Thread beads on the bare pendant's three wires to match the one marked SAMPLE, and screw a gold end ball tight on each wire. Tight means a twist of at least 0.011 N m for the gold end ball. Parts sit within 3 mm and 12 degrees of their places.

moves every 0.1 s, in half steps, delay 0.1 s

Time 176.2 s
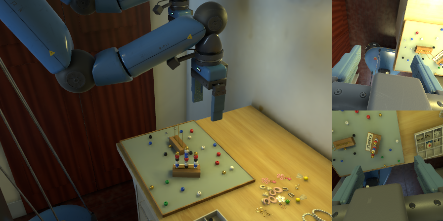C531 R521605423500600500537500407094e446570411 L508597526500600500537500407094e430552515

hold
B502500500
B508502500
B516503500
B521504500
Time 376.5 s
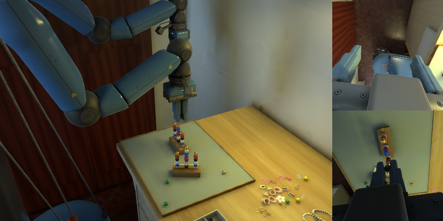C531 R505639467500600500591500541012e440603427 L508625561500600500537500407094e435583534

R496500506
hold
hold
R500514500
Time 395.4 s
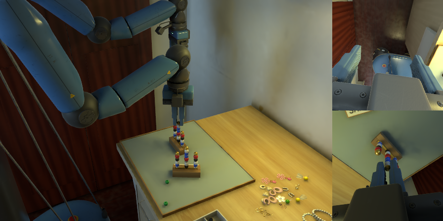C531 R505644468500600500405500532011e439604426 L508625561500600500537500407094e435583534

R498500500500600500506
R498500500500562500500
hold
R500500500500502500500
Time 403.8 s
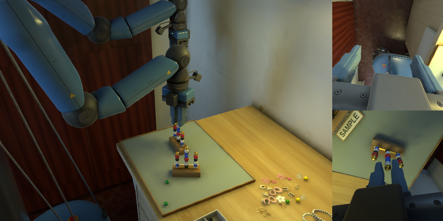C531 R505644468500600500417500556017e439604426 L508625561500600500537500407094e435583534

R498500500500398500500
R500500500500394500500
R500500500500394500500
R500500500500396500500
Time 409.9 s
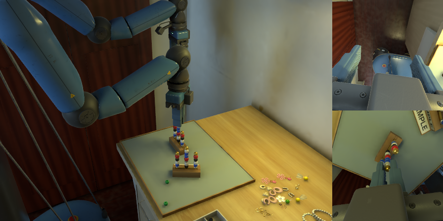C531 R505645468500600500451500413011e439604427 L508625561500600500537500407094e435583534

R498498500500600500500
R500498500500600500500
R500500500500600500500
R500500500500600500500
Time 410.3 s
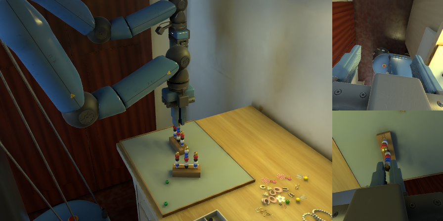C531 R505645468500600500404500472011e439604426 L508625561500600500537500407094e435583534

R500500500500600500500
R500500500500594500500
R500500500500558498500
hold
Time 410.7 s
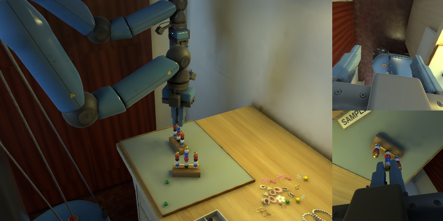C531 R505645468500600500409500541011e439604427 L508625561500600500537500407094e435583534

R498498500500502500500
hold
hold
R500500500500500500506
hold
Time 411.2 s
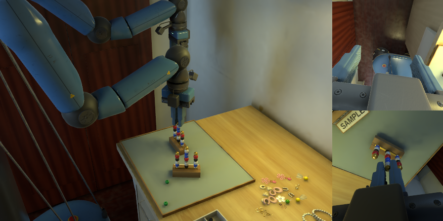C531 R505645468500600500410500544011e438604426 L508625561500600500537500407094e435583534

hold
hold
hold
hold
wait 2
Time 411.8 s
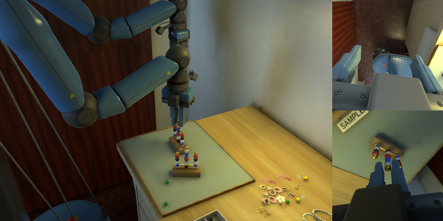C531 R505645468500600500410500544017e438604426 L508625561500600500537500407094e435583534

R500484498
R504468490
R523468465
R540476437500500500540
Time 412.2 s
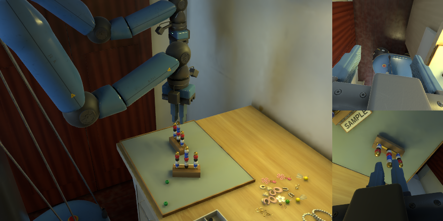C531 R507640465500600500410500544017e440603426 L508625561500600500537500407094e435583534

R547486418500500500540
R547494406500500500540
R544500402500500500540
R538504401498500500540
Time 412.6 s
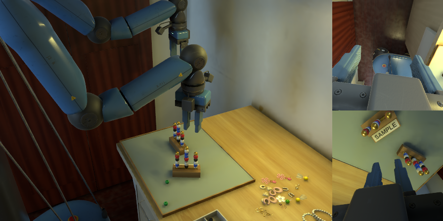C531 R517638445500600501410500544041e444603421 L508625561500600500537500407094e435583534

R528508399498500500540
R518512399500500500539
R503514414
R494512436
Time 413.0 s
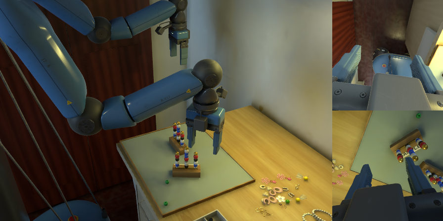C531 R521640425500600501410499544071e445603416 L508625561500600500537500407094e435583534

R493506462
R495502484
hold
R500500500
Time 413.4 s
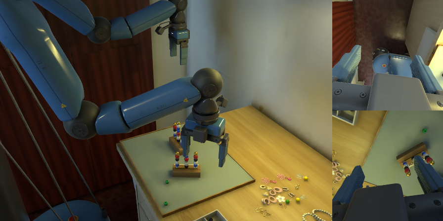C531 R520642418500600501410499544094e443604413 L508625561500600500537500407094e435583534

R500500500
hold
hold
hold
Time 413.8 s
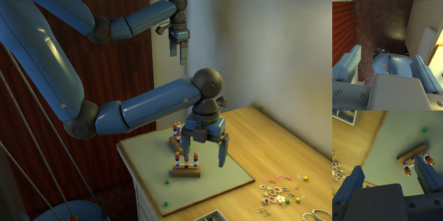C531 R520642418500600500410500544094e443604413 L508625561500600500537500407094e435583534

hold
hold
hold
hold
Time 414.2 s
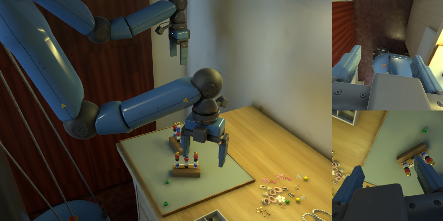C531 R520642418500600500410500544094e443604413 L508625561500600500537500407094e435583534

done
